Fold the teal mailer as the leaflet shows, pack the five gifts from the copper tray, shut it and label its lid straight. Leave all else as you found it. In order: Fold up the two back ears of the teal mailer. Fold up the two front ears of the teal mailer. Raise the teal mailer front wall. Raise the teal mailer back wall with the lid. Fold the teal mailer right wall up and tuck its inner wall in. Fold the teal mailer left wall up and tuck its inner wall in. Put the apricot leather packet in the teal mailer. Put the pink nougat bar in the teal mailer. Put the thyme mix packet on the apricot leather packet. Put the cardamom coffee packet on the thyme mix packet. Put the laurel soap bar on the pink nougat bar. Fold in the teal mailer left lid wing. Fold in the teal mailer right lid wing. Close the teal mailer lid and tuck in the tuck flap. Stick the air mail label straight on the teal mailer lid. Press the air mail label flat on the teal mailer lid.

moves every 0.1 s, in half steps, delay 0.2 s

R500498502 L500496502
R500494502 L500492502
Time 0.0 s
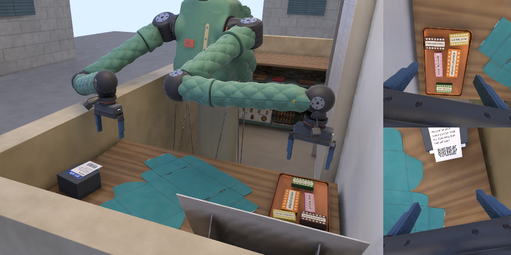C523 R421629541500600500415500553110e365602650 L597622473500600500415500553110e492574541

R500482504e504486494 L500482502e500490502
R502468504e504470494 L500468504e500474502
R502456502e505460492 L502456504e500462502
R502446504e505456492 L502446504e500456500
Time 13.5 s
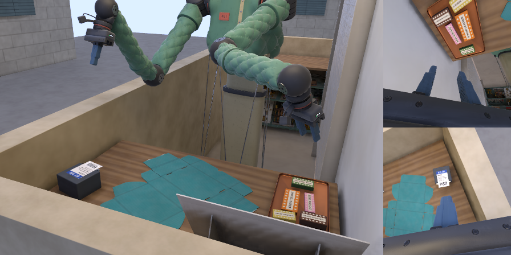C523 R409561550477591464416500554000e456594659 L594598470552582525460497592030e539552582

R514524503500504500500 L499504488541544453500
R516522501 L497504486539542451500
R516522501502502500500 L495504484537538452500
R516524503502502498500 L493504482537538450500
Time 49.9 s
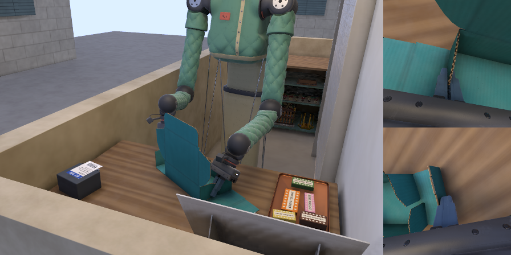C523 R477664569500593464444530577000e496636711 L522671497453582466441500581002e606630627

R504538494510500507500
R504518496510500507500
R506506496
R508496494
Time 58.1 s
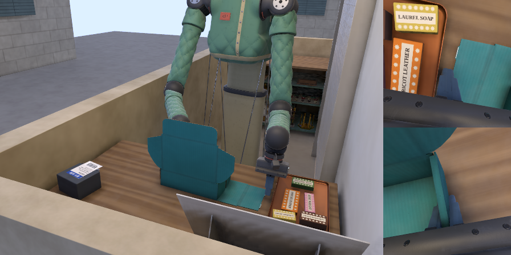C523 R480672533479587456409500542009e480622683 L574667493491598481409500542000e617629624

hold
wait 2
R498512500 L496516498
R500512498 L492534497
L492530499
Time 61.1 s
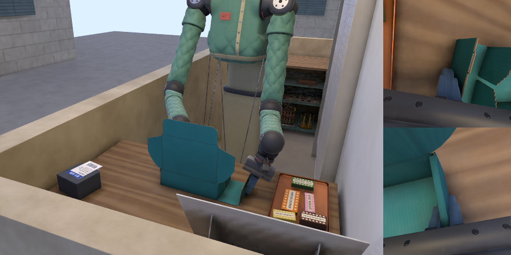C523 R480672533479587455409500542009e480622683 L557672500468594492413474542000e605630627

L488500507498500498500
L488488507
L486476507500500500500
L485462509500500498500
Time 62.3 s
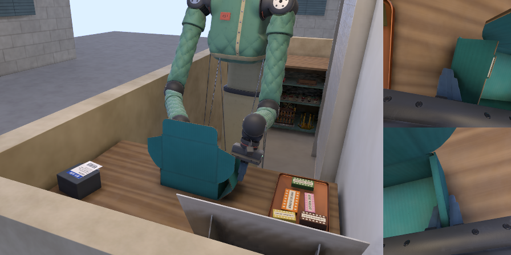C523 R480672533479587455409500542009e480622683 L547656505484597483410493543012e601630629

L463506518496500496530
L463510520
L459514523
L475508514
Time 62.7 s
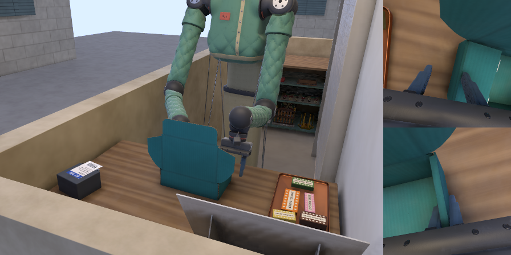C523 R480672533479587455409500542009e480622683 L539654508489597476409500542070e598631632

L492500506
hold
hold
L490510501494500502500
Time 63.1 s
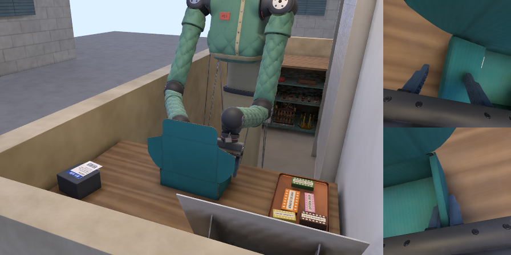C523 R480672533479587455409500542009e480622683 L535655510489597477410500543070e596631634

L480522499490502505482
L482536497
L488544493496500500472
L493550490
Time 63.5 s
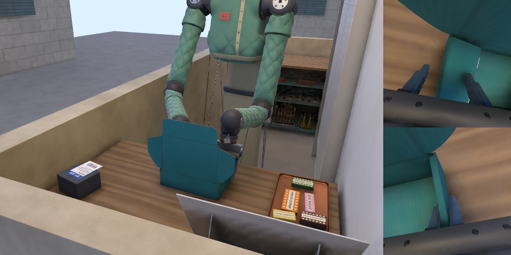C523 R480672532479587455409500542009e480622683 L532659510486595473410500543054e596632635

L497548492498500500486
L506532494
L506522498502500502490
L506516498502500500486
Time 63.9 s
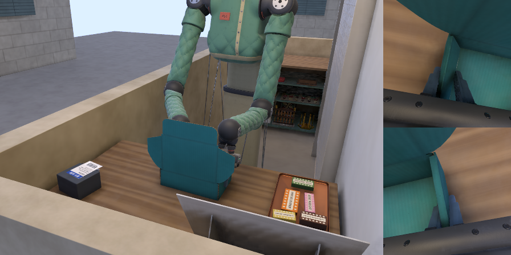C523 R479672533479587455409500542009e480622683 L532668508487595471410501543024e597632635

L500510502
hold
L496508502498502502500
L496506502488502507497
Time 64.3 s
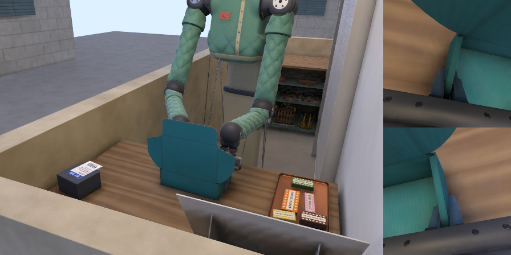C523 R479672532479587455409500542009e480622683 L533670507487595472410500543011e597632635

L496504504479500511500
L496504504473500514500
L496508506471500514500
L496514506479502509500
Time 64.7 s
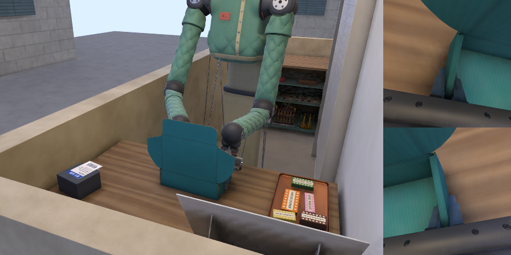C523 R479672532479587455409499542009e480622683 L533670507482590461410500543009e601635642

L497522508488502505500
L494530506
L495538508
L495540508
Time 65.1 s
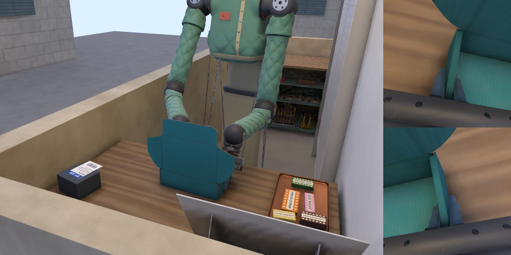C523 R479672532479587455409500542009e480622683 L533670506477584450410501543009e603636646

L496542506496502504503
L496542506
hold
L496540504
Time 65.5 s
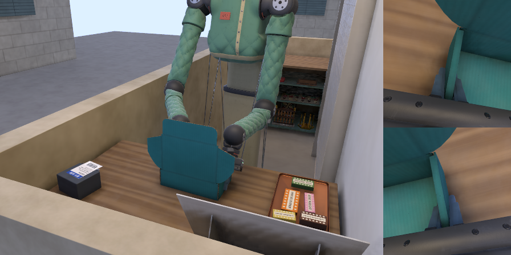C523 R479672532479587455409500542009e480622682 L533671507477584451409500542013e603636645

hold
hold
hold
Re523512509
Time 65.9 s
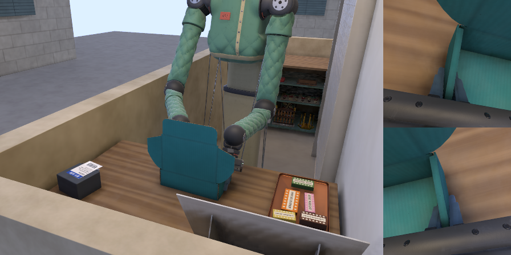C523 R479672532479587455409500542009e480622682 L533672507477586454410499543013e603636644

R502512498e549520511
Re561522510
Re563520510
Re545514509
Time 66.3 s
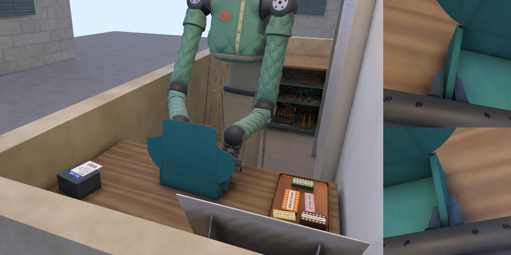C523 R479672532479587455409500542009e488624683 L533672507477586454410499543013e603636644

hold
hold
R500502500 L496514502492500503496
R500494502492502503500 L498494500494498500500
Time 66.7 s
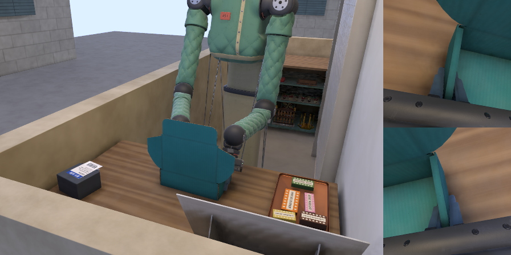C523 R479672532479587455409500542009e493625683 L533672507477586454410499543013e603636644

R506492496 L504490494492498503500
R513492487 L509490489
R519492485492498503500 L517492489
R519494487494498502521 L517492491494498504520
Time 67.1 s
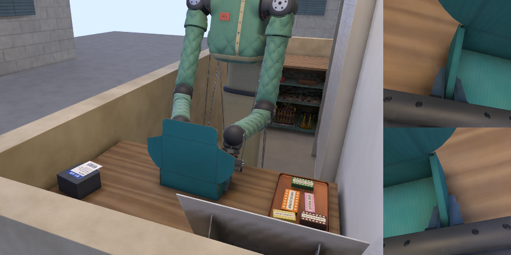C523 R480671531478586454410499543009e494626683 L534671505479586454410500543010e603636644

R513496491 L510494495
L500496498
hold
R498496502 L498494502
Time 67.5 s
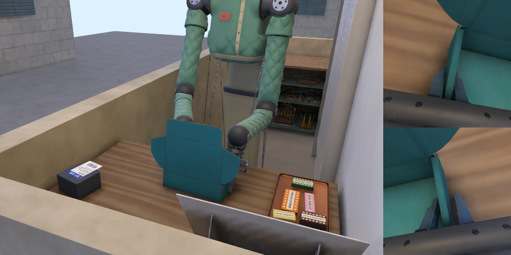C523 R483671529478585453409499542030e495625682 L537670504478585452409499542030e604636644

R500480506 L500478506
R503458510 L505458512
R509436519 L510434523
R512424531500498500500 L516418533
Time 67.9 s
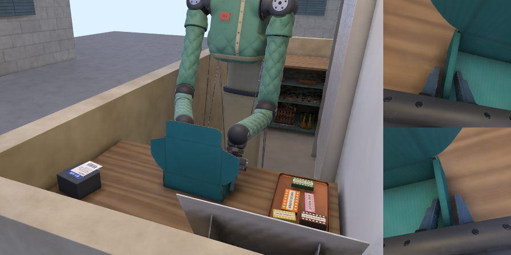C523 R483667529478585452409500542030e495626683 L537666504477585452409499542030e605636644

R510418535502486500500 L528414534500500498500e502502504
R504418532506470502510 L542424525502500498540
R488418525510454501500 L562458504508500495500
R471424518512442501500 L581494483512500495500
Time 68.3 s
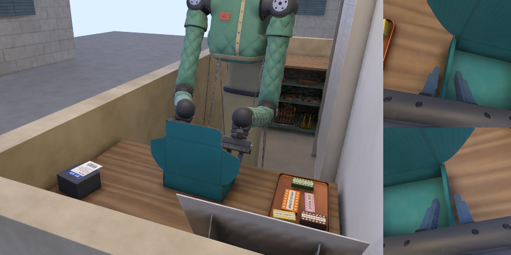C523 R486649536482586451405498531030e491627687 L544649511478585452409500542036e608637647

R457426513512436503500 L590512472514498495500
R448426509512434503500 L592518472514498493500
R444426504512434501500 L592516472514498493500
R444430496512436501500 L591514474514498493500
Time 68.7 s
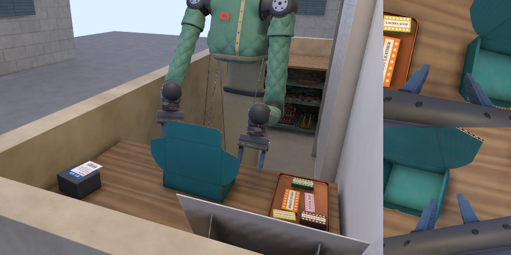C523 R477634539501590456401495486040e470620685 L562650505482590460409500541070e617636641

R442438478512436501500 L591514474514498493500
R445444459512436501500 L592514472512498493500
R469462448510442501500 L581514475512498495500
R490478444508448501500 L573512479510498495500
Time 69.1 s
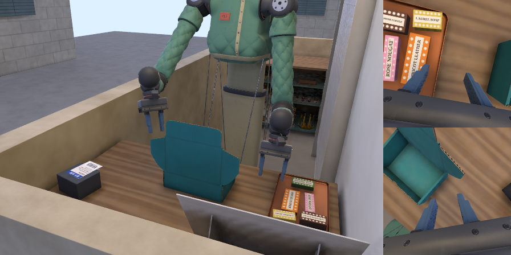C523 R466621533519593469419497441040e453603672 L582654499487594469408500540070e626633634

R507490453508458501500 L559508484508500496500e514486469
R516496469506470502500 L544506491506500498500
R511498487502484502500 L522500497
L506496502
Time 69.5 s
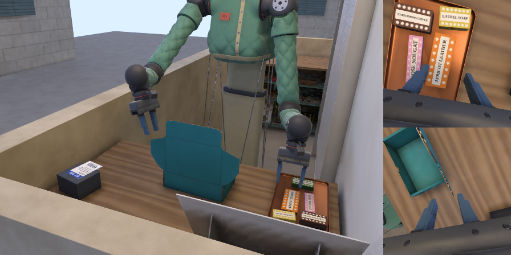C523 R466619522526595483442501418040e453590658 L595657495489596476408499539070e631631629

L498494504500500498500
hold
hold
hold
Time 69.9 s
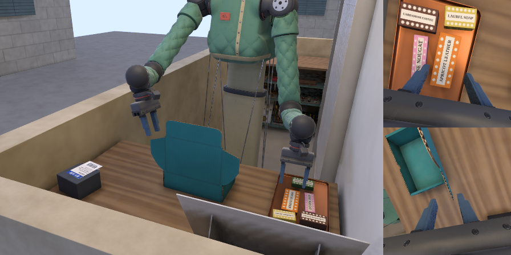C523 R467619522526595483444500417040e453590657 L596657495490597476408500539070e632631629

L502498502
L502498502
hold
hold
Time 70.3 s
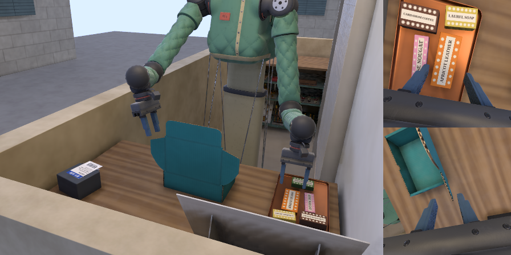C523 R467619522525595483444500417040e453590657 L597658494490597476408500539070e632631629

L496524494
L493554484
L491560483
L493546486
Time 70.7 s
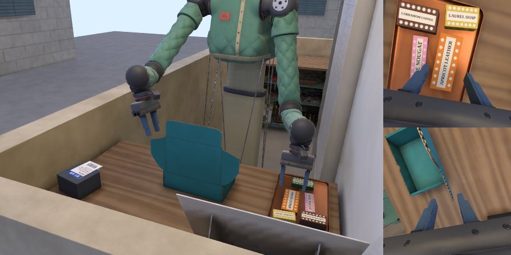C523 R467619522525595483444500417040e453590657 L596664493490597476408500539070e631631628

L496530494
L498516500
L500504504
hold
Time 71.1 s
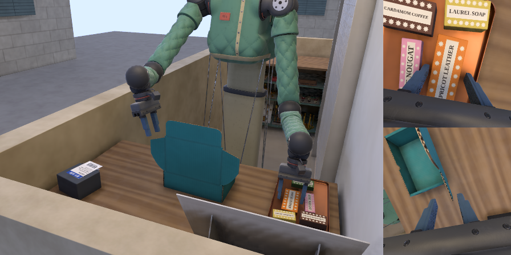C523 R467619522525595483444500417040e453590657 L595672490490597476408500539070e630631627

L500496502
L498496500500500500474
hold
L500496502
